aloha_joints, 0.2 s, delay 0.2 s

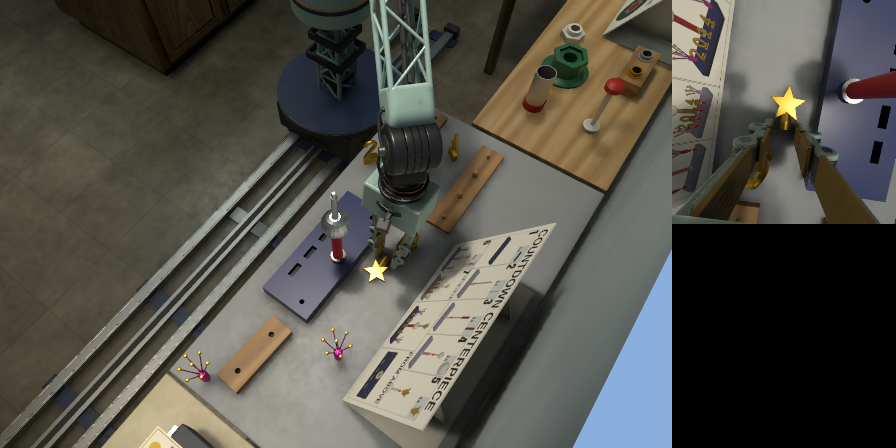R joints 45 63 67 -6 46 -133, 729 -733 31, 0 -10 -99, -100 -3 0, 34. Torso joints 156. Base. Camera 980 -1179 1077, -32 36 -87, 79 61 -4
[0.784, 1.102, 1.170, -0.103, 0.799, -2.320, 0.20, 0.156, 0.000, 0.000, 0.000]

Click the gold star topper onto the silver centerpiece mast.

[0.784, 1.104, 1.174, -0.104, 0.789, -2.319, 0.20, 0.156, 0.000, 0.000, 0.000]
